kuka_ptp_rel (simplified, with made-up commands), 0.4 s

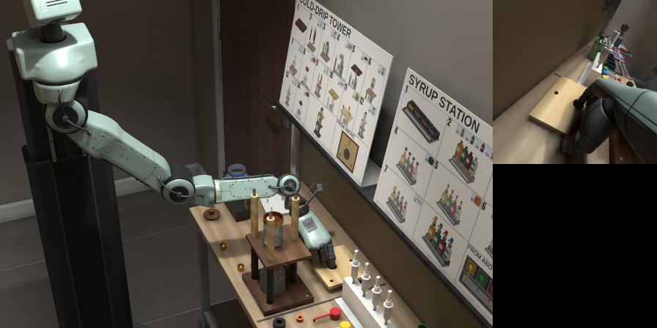R joints -79 39 50 -35 -70 89, 313 693 32, -1 24 -97, 100 4 0, 48, tips 20 10 149, 19 102 150, 8 53 89, -13 49 80. Torso joints 656. Base. Camera 1899 -165 1520, -79 30 -54, 36 93 -1

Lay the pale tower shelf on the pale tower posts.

PTP_REL {A1 -0.02, A2 0.12, A3 -0.31, A4 -0.05, A5 0.14, A6 0.13}
GRIP(41.6)
SET_thumb({thumb_x 0.1, thumb_y 5.2, thumb_z 0.0})
SET_index({index_x 0.0, index_y -3.6, index_z 0.0})
